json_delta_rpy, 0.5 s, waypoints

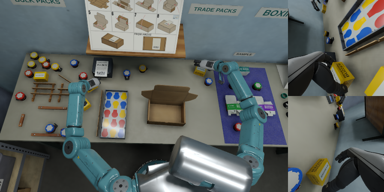R 708 -352 82, 44 -23 -87, 51 86 3, 86, tips 16 -4 124, 21 97 126, 5 98 125. L 685 374 66, 39 34 -86, -46 88 14, 67, tips 15 -6 125, 21 -88 125, 4 -88 125. Base. Camera 132 192 1095, 39 -11 -92, -17 -98 5

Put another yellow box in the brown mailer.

{"right": {"position": {"x": -0.2, "y": -0.1, "z": 0.1}, "rotation": {"roll": 0.0, "pitch": 0.1, "yaw": -0.4}, "thumb": {"thumb_x": 0.1, "thumb_y": 0.1, "thumb_z": 0.0}, "index": {"index_x": 0.0, "index_y": 0.2, "index_z": 0.0}, "middle": {"middle_x": 0.0, "middle_y": 0.0, "middle_z": 0.1}}, "left": {"position": {"x": -64.8, "y": -66.8, "z": 42.7}, "rotation": {"roll": 0.0, "pitch": 0.3, "yaw": -9.5}, "grip": 0.54, "thumb": {"thumb_x": 0.4, "thumb_y": -12.2, "thumb_z": -0.3}, "index": {"index_x": -0.2, "index_y": 8.4, "index_z": 0.1}, "middle": {"middle_x": 0.0, "middle_y": 3.5, "middle_z": -0.2}}, "base": {"forward": -0.4, "left": -0.1, "turn_left": 0.0}}
